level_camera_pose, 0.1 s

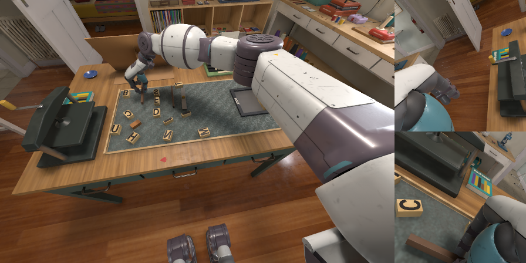R -311 493 593, 0 100 0, -100 0 -9, 0, tips 21 45 153, 24 70 155, 9 54 83. L -598 169 15, 0 100 0, 67 0 -75, 119, tips 22 14 152, 30 -130 154, 6 -130 154. Base. Camera 563, 0 84 54, 100 0 0
R422623398500600500400500491000t500500500i500500500m500500500 L351542254500600500567500425119t500500500i500500500m500500500 B500500500

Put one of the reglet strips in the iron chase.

R435620398500600500401500513000t502512497i502488496m500500498
